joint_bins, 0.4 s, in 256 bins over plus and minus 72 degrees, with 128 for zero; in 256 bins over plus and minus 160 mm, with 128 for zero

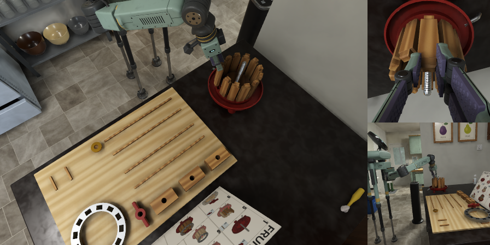R joints 55 100 -71 93 -70 87 156, 775 18 973, 17 35 -92, -92 40 -2, 19. Torso joints 590. Base. Camera 1126 -355 1551, -34 22 -91, 53 85 0

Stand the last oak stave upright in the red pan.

128 128 128 127 128 128 128 0 128 128 128 128
